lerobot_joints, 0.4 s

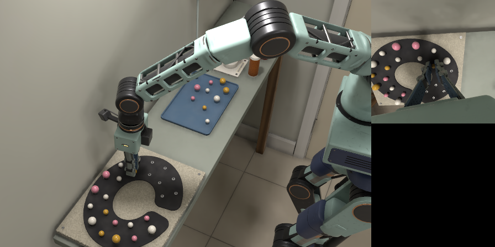R joints -39 57 -17 73 17 49 13, 582 301 50, 7 1 -100, 10 -99 0, 12. Torso joints 391. Base. Camera 164 1004 1108, 24 -63 -74, -94 -35 0
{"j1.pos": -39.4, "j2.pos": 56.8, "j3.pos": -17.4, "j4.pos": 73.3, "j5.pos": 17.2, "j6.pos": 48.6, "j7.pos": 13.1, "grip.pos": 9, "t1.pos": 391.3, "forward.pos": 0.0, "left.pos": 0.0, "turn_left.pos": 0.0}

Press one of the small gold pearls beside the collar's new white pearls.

{"j1.pos": -39.0, "j2.pos": 59.1, "j3.pos": -16.9, "j4.pos": 72.0, "j5.pos": 17.4, "j6.pos": 47.7, "j7.pos": 13.1, "grip.pos": 0, "t1.pos": 390.9, "forward.pos": -0.1, "left.pos": -0.1, "turn_left.pos": 0.0}
